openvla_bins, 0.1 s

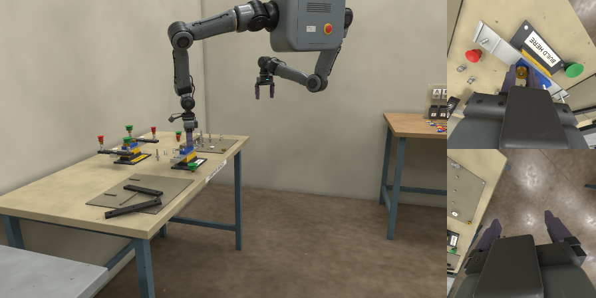R 257 -326 2079, 3 96 28, 90 -15 41, 94. L -175 -32 1728, 2 96 28, 19 27 -94, 24. Base. Camera 544, -3 -96 -28

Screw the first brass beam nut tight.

128 128 128 128 128 128 255 128 128 129 129 167 140 27 128 128 128
